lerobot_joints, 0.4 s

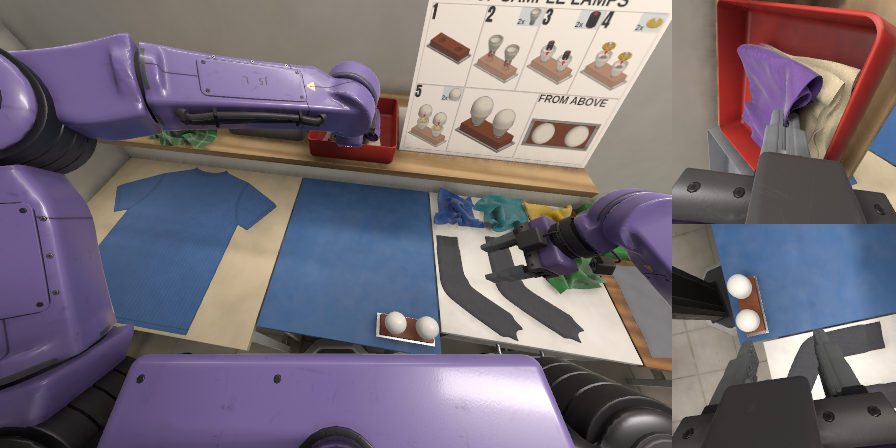R joints 114 116 77 138 -37 -107 -20, 310 -336 330, 8 41 -91, 98 -20 0, 60. L joints 130 13 66 96 -79 -70 9, 582 -41 462, 71 -11 -69, -69 10 -72, 4. Torso joints 838. Base. Head 0 57. Camera 120 0 780, 54 0 -84, 0 -100 0
{"right_j1.pos": 113.5, "right_j2.pos": 115.8, "right_j3.pos": 76.6, "right_j4.pos": 137.5, "right_j5.pos": -36.6, "right_j6.pos": -107.4, "right_j7.pos": -19.6, "right_grip.pos": 63, "left_j1.pos": 130.2, "left_j2.pos": 12.6, "left_j3.pos": 66.0, "left_j4.pos": 95.8, "left_j5.pos": -78.9, "left_j6.pos": -69.7, "left_j7.pos": 9.1, "left_grip.pos": 4, "t1.pos": 837.9, "forward.pos": 0.0, "left.pos": 0.0, "turn_left.pos": 0.0, "pan.pos": 0.0, "tilt.pos": 57.4}

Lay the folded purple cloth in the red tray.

{"right_j1.pos": 113.5, "right_j2.pos": 115.9, "right_j3.pos": 76.6, "right_j4.pos": 137.5, "right_j5.pos": -36.6, "right_j6.pos": -107.5, "right_j7.pos": -19.6, "right_grip.pos": 63, "left_j1.pos": 130.0, "left_j2.pos": 12.4, "left_j3.pos": 65.5, "left_j4.pos": 96.3, "left_j5.pos": -79.7, "left_j6.pos": -69.2, "left_j7.pos": 9.8, "left_grip.pos": 6, "t1.pos": 837.9, "forward.pos": 0.0, "left.pos": 0.0, "turn_left.pos": 0.0, "pan.pos": 0.1, "tilt.pos": 57.4}
